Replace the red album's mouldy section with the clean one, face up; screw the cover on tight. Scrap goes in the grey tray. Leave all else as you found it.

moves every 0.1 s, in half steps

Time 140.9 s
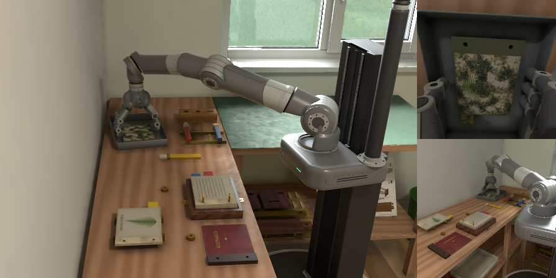C525 R432717738500600500404500474141t500417676i530581679m500581679r470581678e511637680

R502438499
R502436487499500503500
R505442466500502507500e510432450
R508452448500502512500e514416426
R509468434500502516500
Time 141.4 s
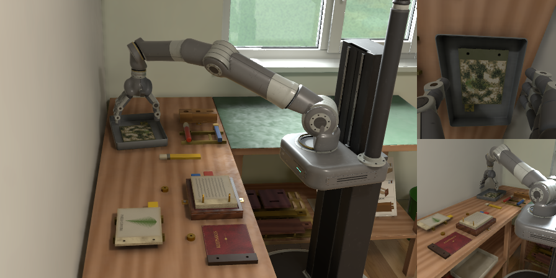C525 R433702729492600500404493475141t500417676i530581679m500581679r470581678e514622671

R512484427500502519500
R513490417500500519500
R516490406501502521500
R517490401500502523500
R520488397500502523500e562428432
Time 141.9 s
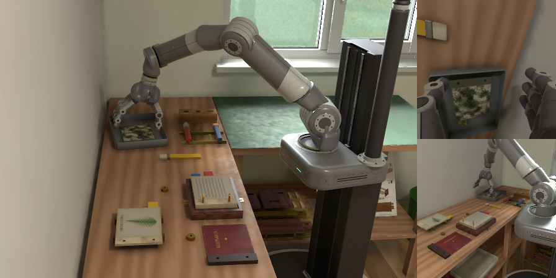C525 R437699704471596500407472476141t500417676i530581679m500581679r470581678e527597651

R518488398500504523500e564438440
R515490397500502523500e568442454
R516490399500502523500e571448467
R516488399498502524500e570452477
R515490397498502524500
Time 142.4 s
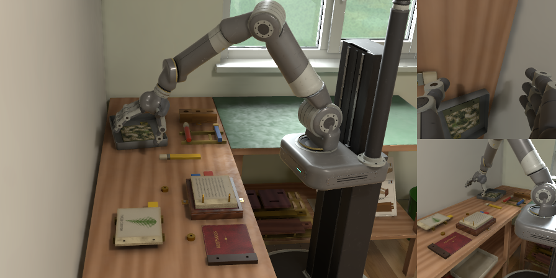C525 R441696676449586501416450479141t500417676i530581679m500581679r470581678e547581639

R516490399499502522500
R516492399499500517500
R515494400500502512500
R513498401
R510502405498500497500
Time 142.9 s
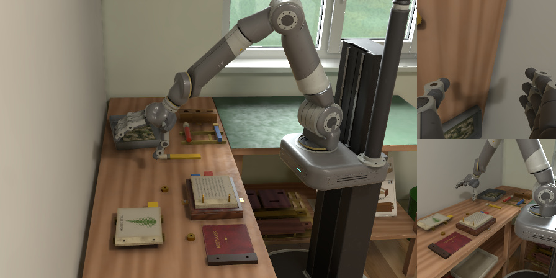C525 R445694648440580501422441481141t500417676i530581679m500581679r470581678e560575634

R509504410498500492500e511508440
R508506413498502485500e506514436
R508508413498502480500e502520433
R508510409498502478500e498526431
R508512402499502475500e494530429
